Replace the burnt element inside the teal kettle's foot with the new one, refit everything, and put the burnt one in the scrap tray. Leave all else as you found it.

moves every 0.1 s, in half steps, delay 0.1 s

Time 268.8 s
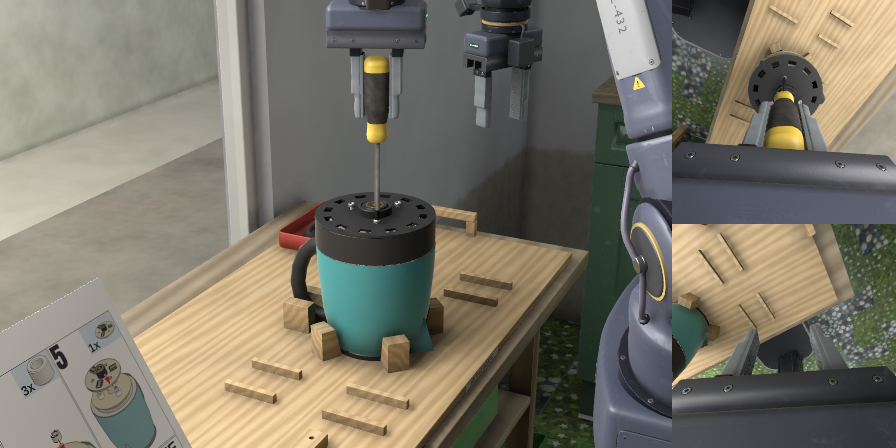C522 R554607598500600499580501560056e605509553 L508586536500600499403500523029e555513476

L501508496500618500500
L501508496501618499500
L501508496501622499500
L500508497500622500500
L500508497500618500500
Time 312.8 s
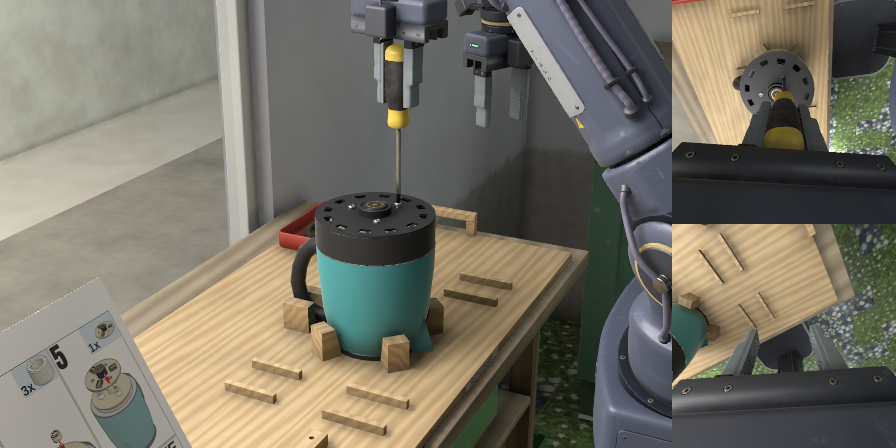C522 R554606598500600500580501560056e605509553 L515586549500600500568500426029e532522472

L501508499500612500500e470522497
L501508499500570500500e477516498
hold
L500508497
hold
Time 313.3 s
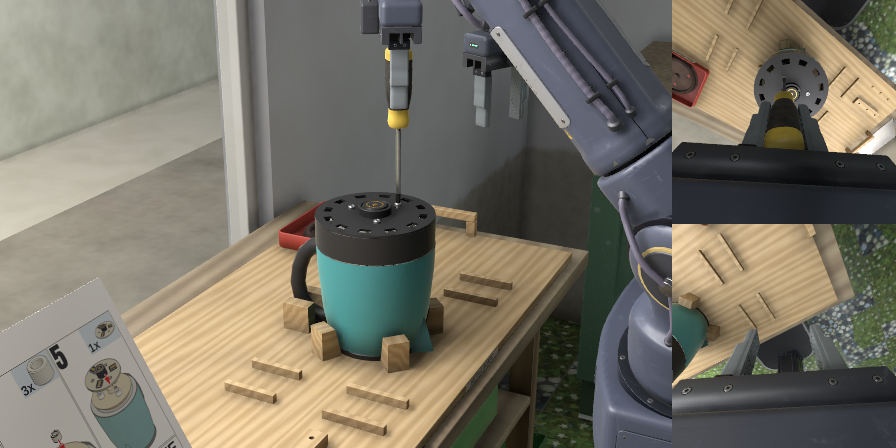C522 R554606598500600500580501560056e605509553 L515586549500600500501500400029e527525471

L500506497
L500492497
L500478497500494500500
L503478497500452500500
L504490496500408500500
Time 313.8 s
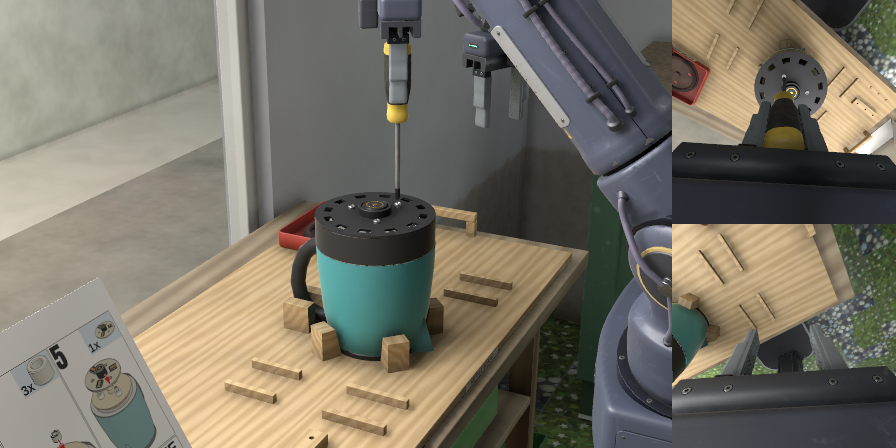C522 R554607599500600500580501560056e605509553 L515583549500600500515500401029e528525471

L503498497500386500500
L501500496500386500500
L503500497500382500500
L503500497500382500500
L503500497500380500500
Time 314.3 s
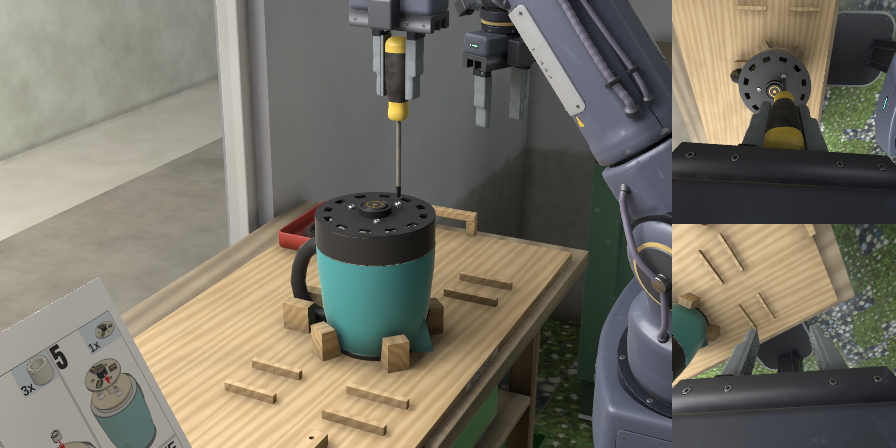C522 R554606599500600499580501560056e605509553 L515583548500600500590500456029e533521472

L503500497500384500500
L504500498500382500500
L504498498500384500500
L501498499500380500500
L501500499500384500500
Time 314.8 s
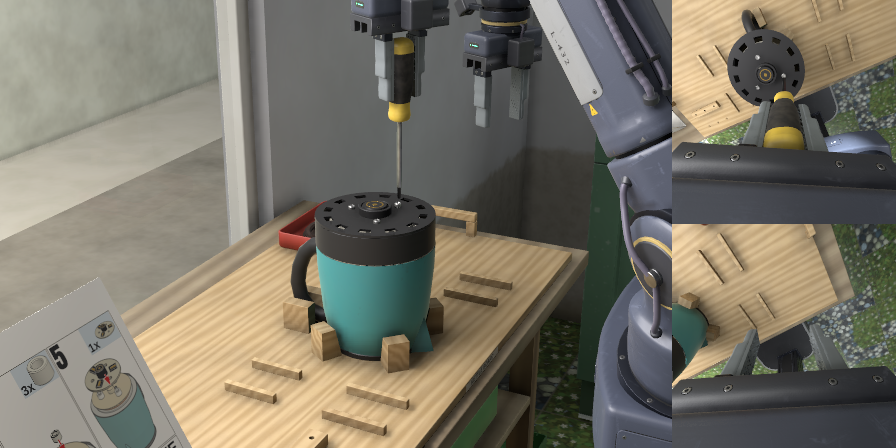C522 R554607599500600499580501560056e605509553 L515583548500600500573500568029e541518474

L501500499500382500500
L503500500500384500500
L503500500500384500500
L501500499501382501500
L500500500501384501500
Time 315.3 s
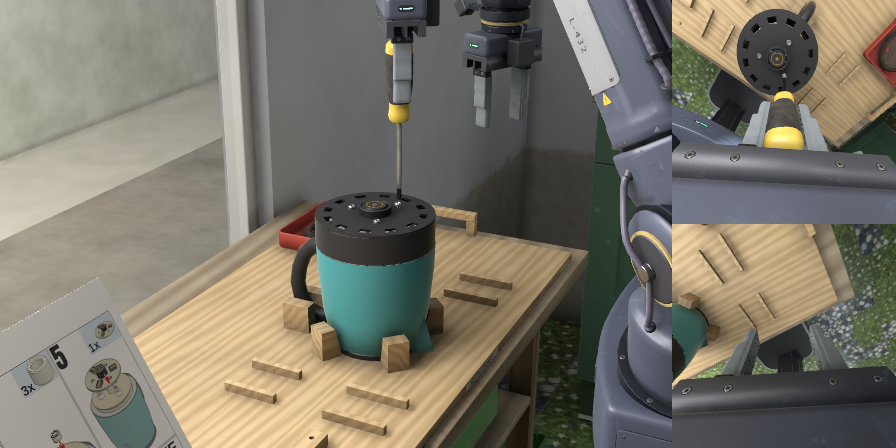C522 R554607599500600499580501560056e605509553 L516584549500600500484500599029e546517477

L500500500500382500500
L500500497500382500500
L500500497500384500500
L500498497500384500500
L500500497500390500500
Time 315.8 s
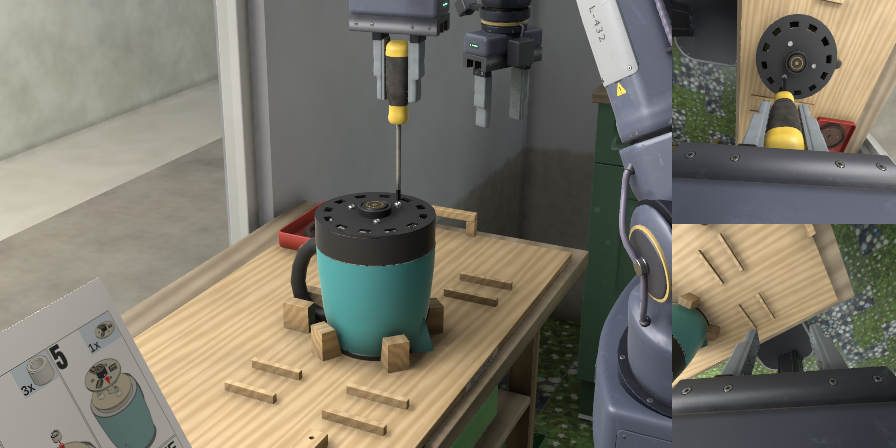C522 R554607599500600499580501560056e605509553 L515584549500600500402500520029e554516481

L500510497501432501500
L501518499500484503500
L503512497500544500500
L501510499500592500500
L501510496499616499500
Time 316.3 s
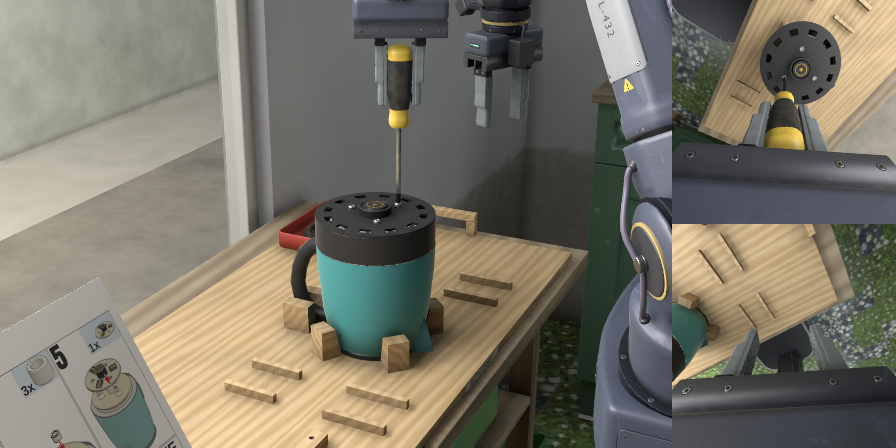C522 R555606598500600499580501560056e605509553 L515586549499600500401499512029e555516482

L501510496500622500500
L501510496500620500500
L501510496500620500500
L501510496499620499500
L501510496499620499500
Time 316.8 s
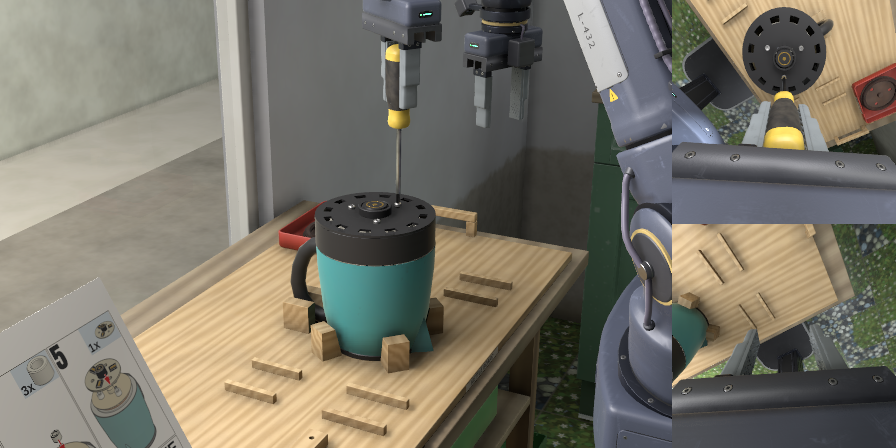C522 R554607598500600499580501560056e605509553 L516586549500600500465500594029e548516478

L501510496500622500500
L501510496500620500500
L501510496500618500500e466512490
L500510497499620499500
L498510496499620499500
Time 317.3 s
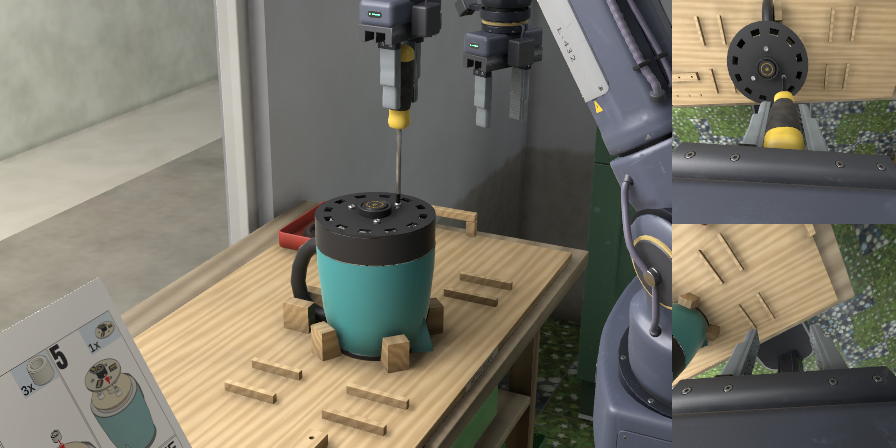C522 R554607598500600499580501560056e605509553 L516586548499600500567500574029e541518475

L498510496500620500500
L498510496500618500500
L500510497500620500500
L500510497499618499500
L500510497500620500500
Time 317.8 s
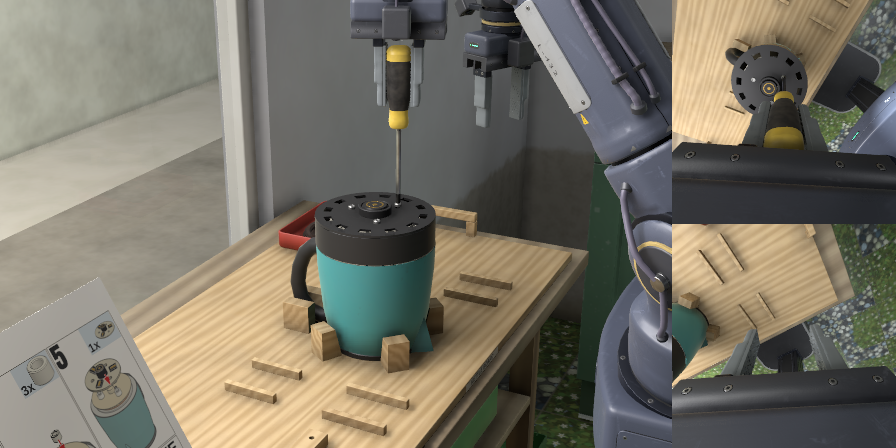C522 R554607598500600500580501560056e605509553 L515586548500600500597500474029e535521473

L500510497500622500500
L499510499499618499500
L500510500499620499500
L501510499500614500500
L500510497500572500500
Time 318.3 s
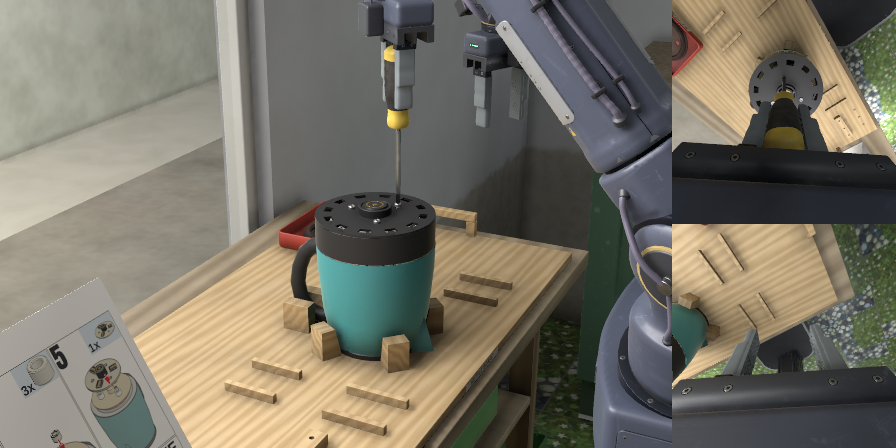C522 R554607598500600499580501560056e605509553 L515586549499600500512500401029e528525471

L500510497500526500500
hold
hold
L500492497
L500476497500494500500
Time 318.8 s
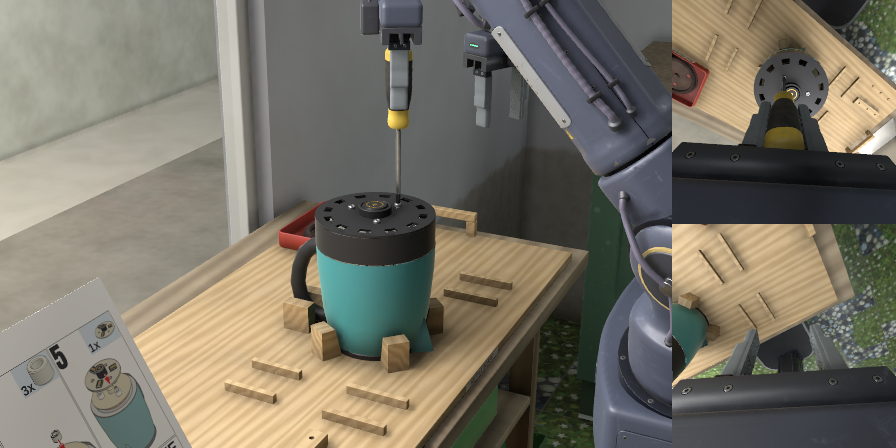C522 R554607599500600499580501560056e605509553 L515585549500600500501500400029e527525471

L501476496500454500500
L504490496500408500500
L503500497500386500500
L503500497500382500500
L503500497500384500500
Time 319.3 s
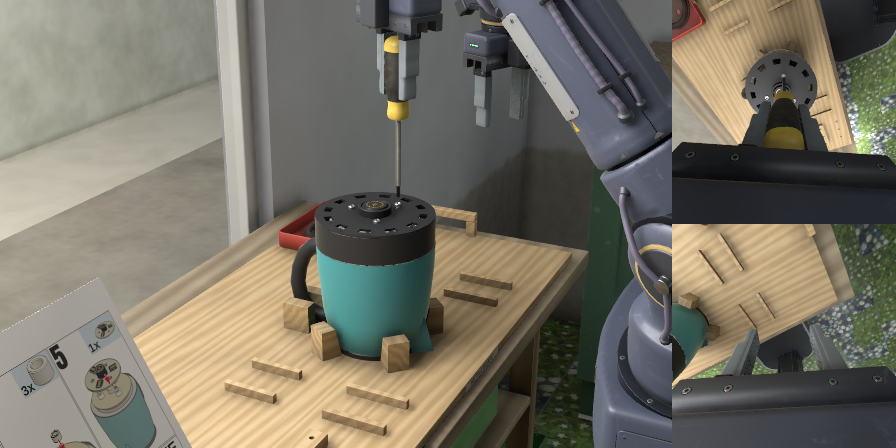C522 R554606599500600500580501560056e605509553 L515583548500600500564500423029e531523472

L503500497500384500500
L503500497500382500500
L503498497500384500500
L503500497500384500500e514494505
L504500498500382500500
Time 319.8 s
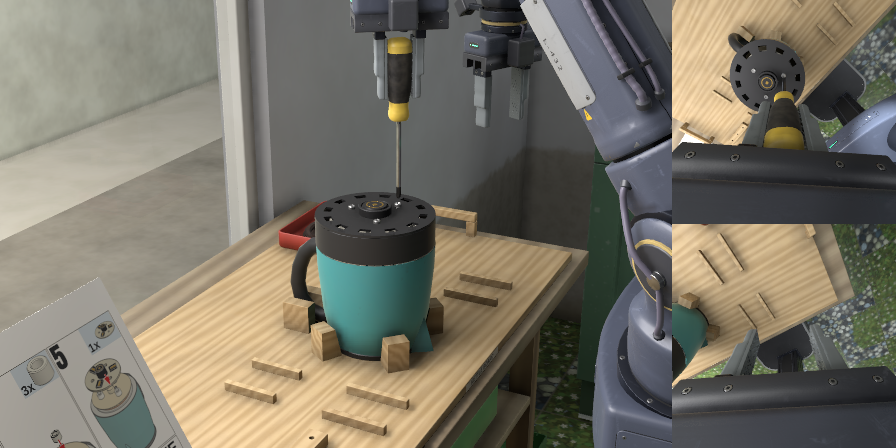C522 R554606599500600499580501560056e605509553 L515583548500600500595500531029e538519473

L501500499500382500500
L503498500500384500500
L503498500500382500500
L503500500500382500500
L501500499501382501500
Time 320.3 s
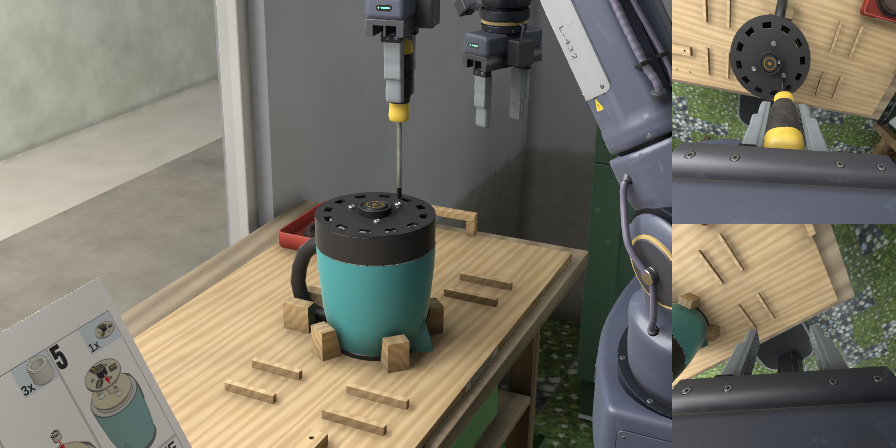C522 R554607599500600499580501560056e605509553 L516584549501600500527500596029e543518475

L501500499501382501500
L501500499500384500500
L500500500500382500500
L499500499500382500500
L500500497500384500500
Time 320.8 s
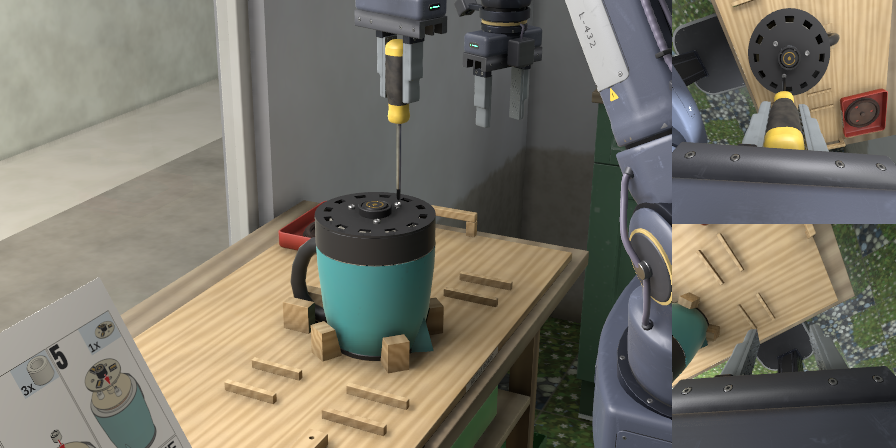C522 R554607599500600499580501560056e605509553 L515584549500600500427500568029e549516478

L500500497500382500500
L501500499500392500500
L501508499501430501500
L500516497501484501500
L501514496500544500500
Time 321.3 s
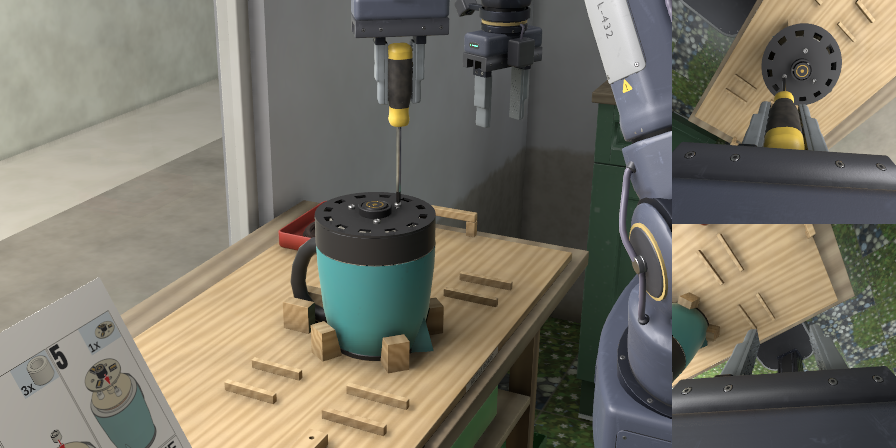C522 R554607599500600499580501560056e605509553 L515586549499600500400499490029e555516482

L501508499500592500500
L503508497500616500500
L501508496500620500500
L501508496500620500500
L501508496500622500500
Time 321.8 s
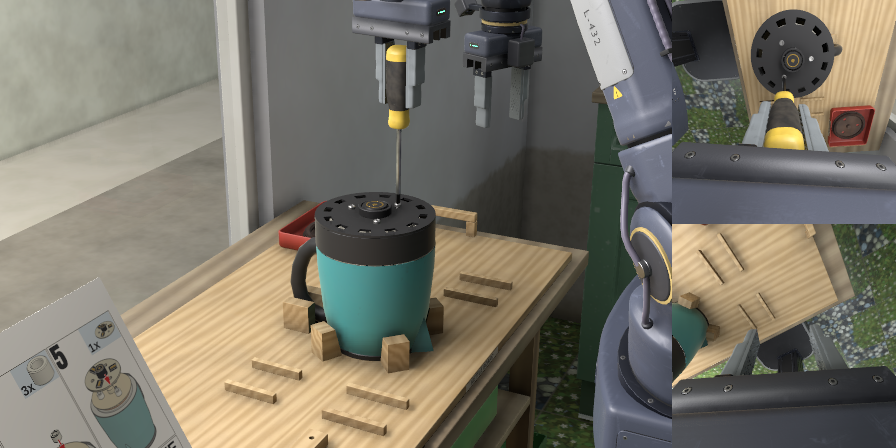C522 R554607598500600499580501560056e605509553 L516586549500600501437499578029e549516478

L501508496500620500500
L501508496500618500500
L500508497500620500500
L500510497500622500500
L500510497500620500500
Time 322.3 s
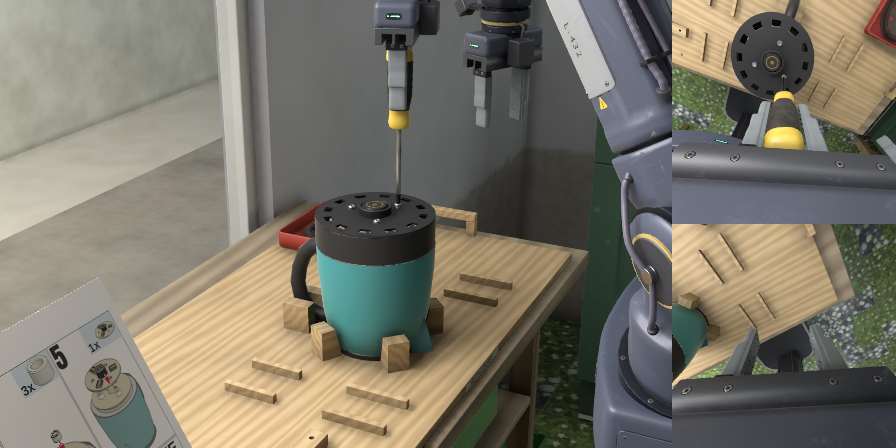C522 R554607598500600500580501560056e605509553 L516586549500600500530500595029e544517476

L500510497500620500500
L500510497500620500500
L500510497500620500500
L500510497500620500500
L500510497500618500500e466516493
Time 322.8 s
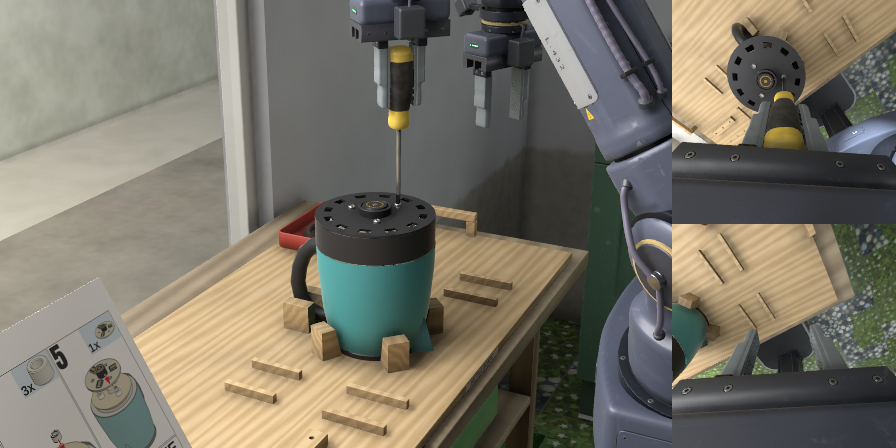C522 R554607598500600500580501560056e605509553 L515586548500600500599500517029e538520474

L500510497499618499500
L499510499499620499500
L500510497499620499500
L500510497500620500500
L500510497500620500500
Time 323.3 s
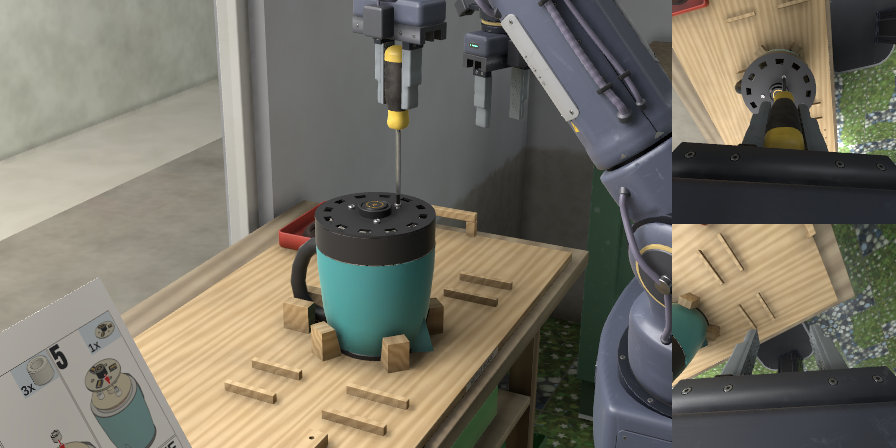C522 R554607598500600499580501560056e605509553 L515586549499600500551500414029e529524472

L501510499499612499500
L501510499499570499500
L500510497500528500500
hold
hold
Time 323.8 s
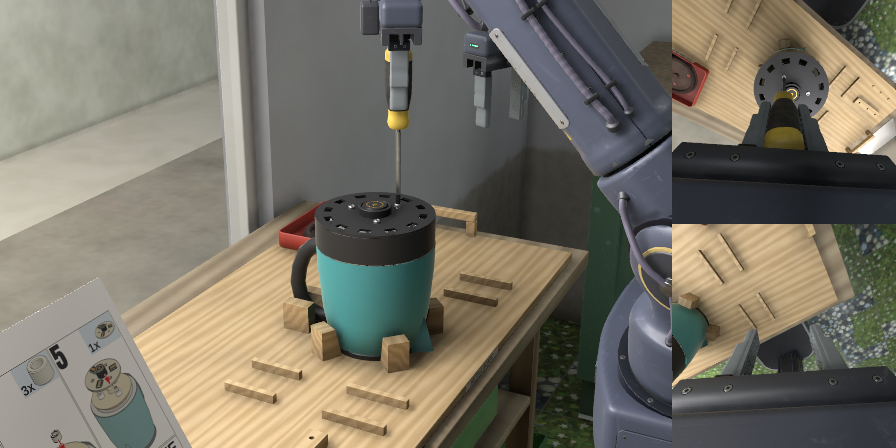C522 R554606598500600500580501560056e605509553 L515586549499600500501500400029e527526471

L500492497
L500476497500494500500
L503476497500452500500
L504490496500408500500
L501498496499388501500
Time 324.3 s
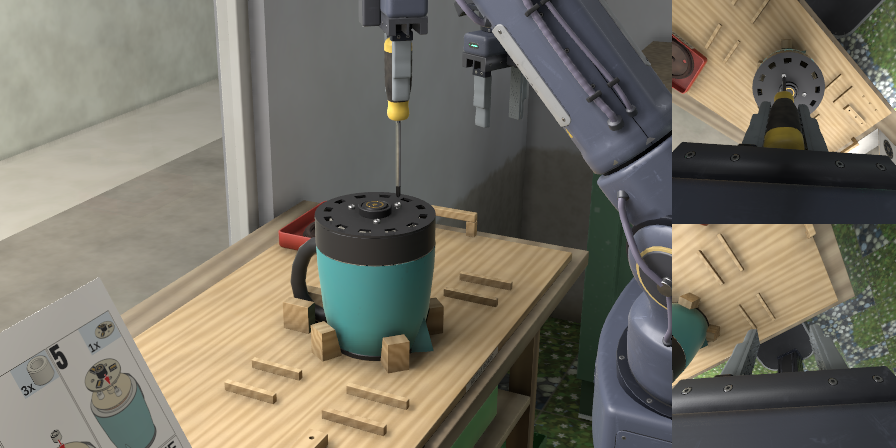C522 R554606598500600500580501560056e605509553 L515583548500600500536500407029e529524471

L503500497500386500500
L503500497500382500500
L503500497500384500500
L503498497500380500500
L504498496500384500500
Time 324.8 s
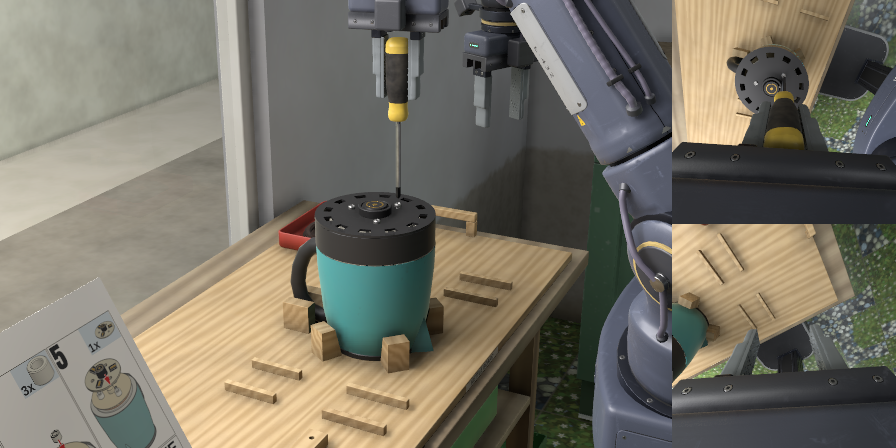C522 R554606599500600499580501560056e605509553 L515583548500600499597500477029e534521473

L504500498500384500500
L503500500500382500500
L503500500500382500500
L501500499500384500500
L501500499500382500500e516494507
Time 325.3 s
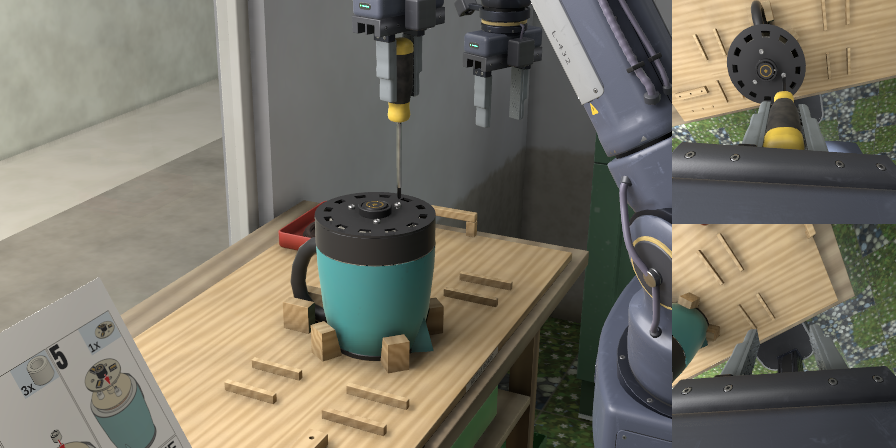C522 R554607599500600499580501560056e605509553 L516584549501600499565500576029e540518475

L503500500501384501500
L501500499501382501500
L501498499500382500500
L501498499500384500500
L500500500500384500500
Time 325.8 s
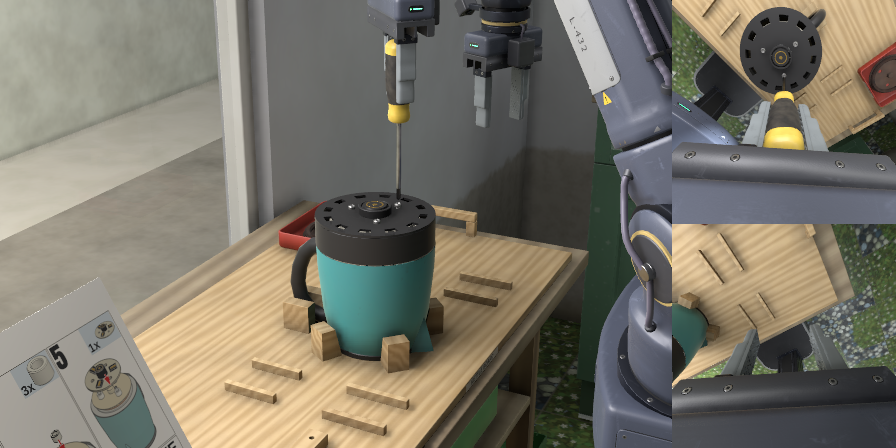C522 R554607598500600499580501560056e605509553 L515584549501600500462500593029e546516477

L500500500500382500500
L500500497500380500500
L500500497500384500500
L500502497500390500500
L501510499501432501500
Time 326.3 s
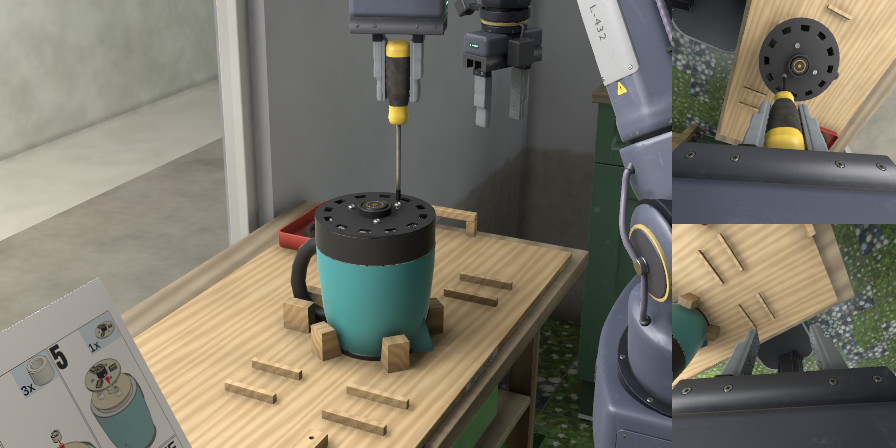C522 R554607599500600499580501560056e605509553 L515585549500600501400500500029e554516481

L501516499501484501500
L501512496500544500500
L503508497499592499500
L501508496499614499500
L501508496500620500500
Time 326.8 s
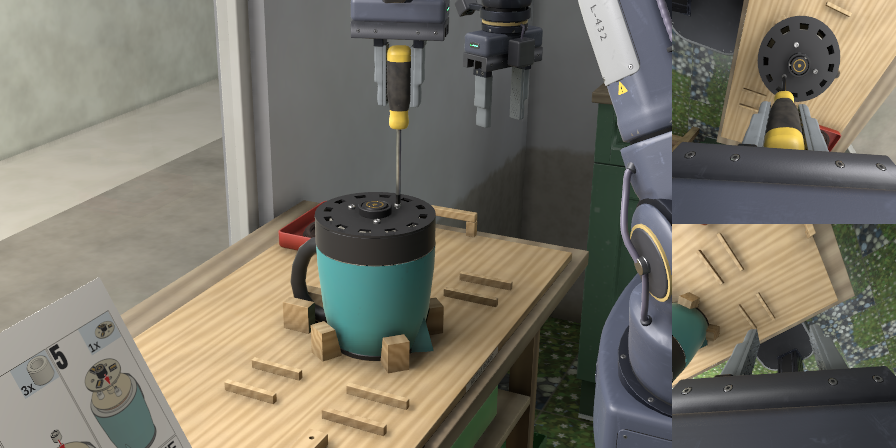C522 R554607598500600499580501560056e605509553 L515586549500600501406500534029e552516480

L501508496500618500500
L501508496500620500500
L501508496500622500500
L501508496500620500500
L501508496500620500500
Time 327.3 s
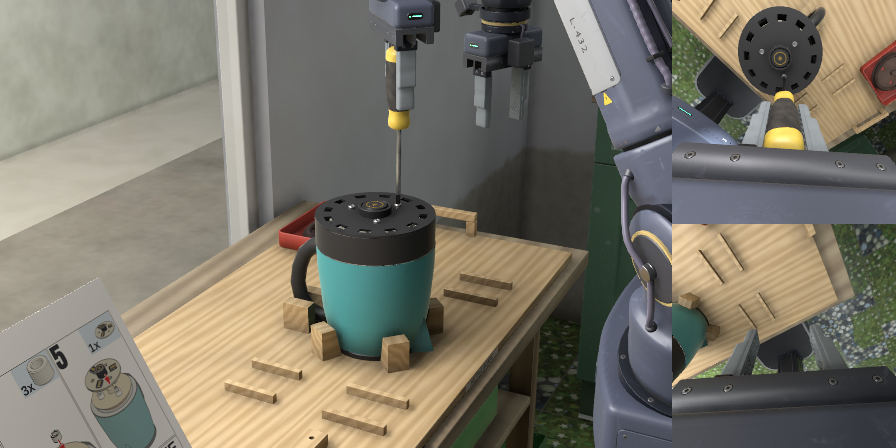C522 R554607598500600499580501560056e605509553 L516586549500600500487500599029e546517477

L500508497500618500500
L500508497500620500500
L500508497500622500500
L500508497500620500500e467514488
L500508497501620499500
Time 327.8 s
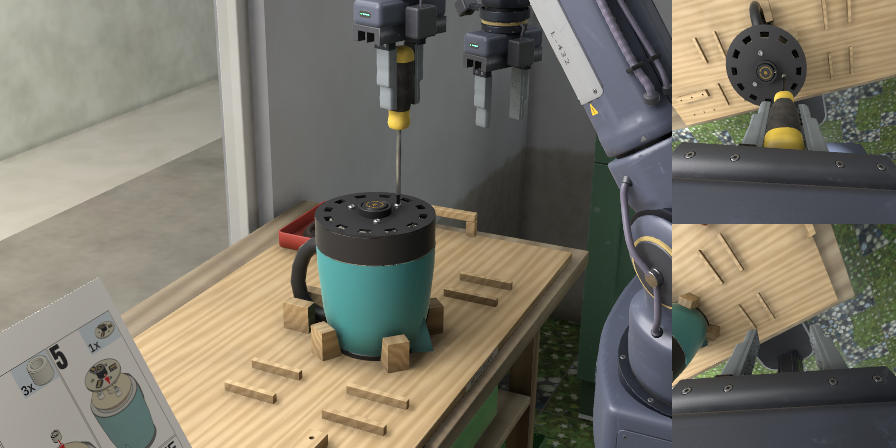C522 R554607598500600500580501560056e605509553 L516586548500600499582500558029e540519475

L500508497501622499500
L500508497500620500500
L500508500500622500500
L499508499500620497500
L499508499500620497500
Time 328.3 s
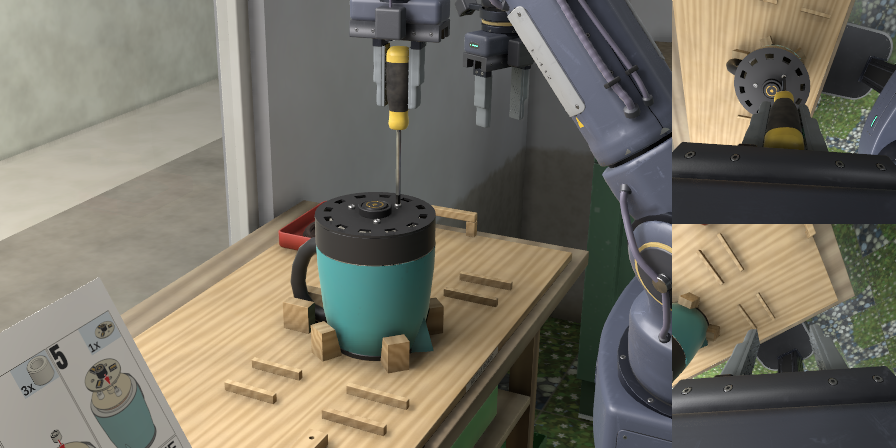C522 R554606598500600500580501560056e605509553 L515586548499600499589500454029e533522472

L501508499500620500500
L501508499500620500500
L501508499500612500500
L501508499499572499500
hold
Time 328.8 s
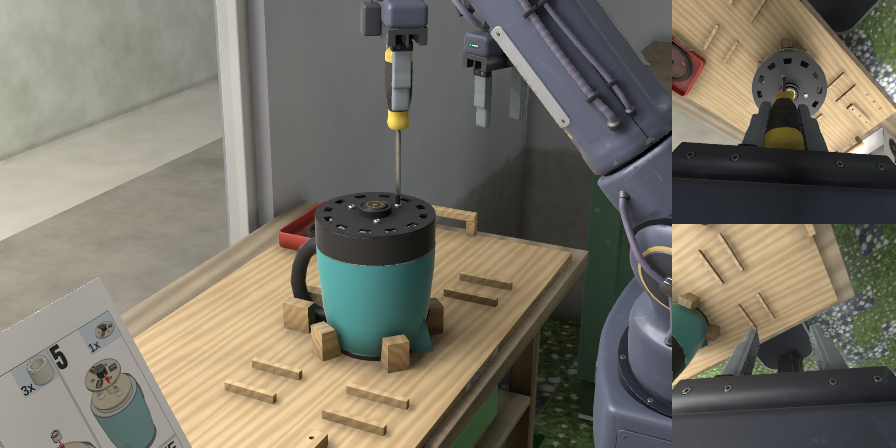C522 R554607598500600499580501560056e605509553 L515586549499600500503500400029e527526471

hold
hold
L501492496500502500500
L501478496500494500500
L501478496500452500500
L503490497500408500500
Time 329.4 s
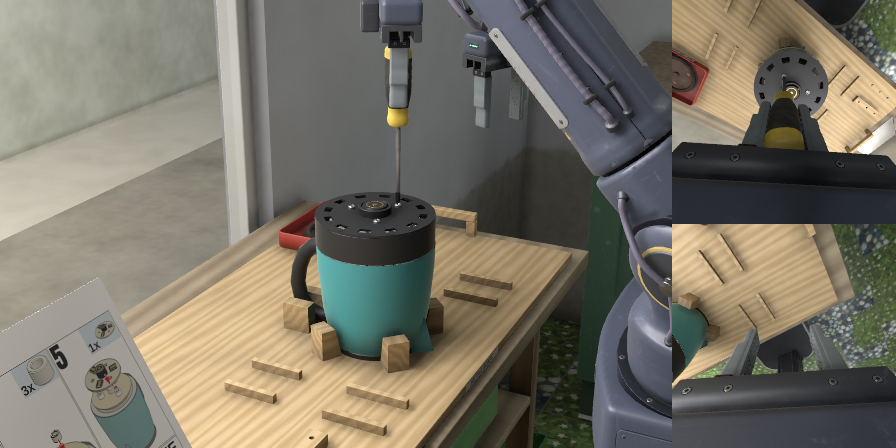C522 R554607599500600499580501560056e605509553 L515584549499600500503500400029e527525471

L503498497500388500500
L503500497500384500500
L503500497500384500500
L503500497500382500500
L503500497500382500500e514494505
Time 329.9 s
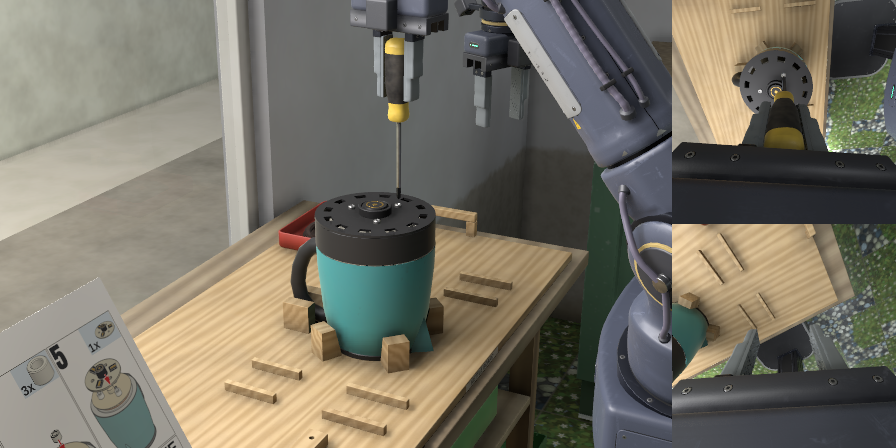C522 R554606599500600499580501560056e605509553 L515584548500600499590500456029e534521473

L503500497500384500500
L503500497500384500500
L504498498500384500500
L504498498500382500500
L503500500500384500500
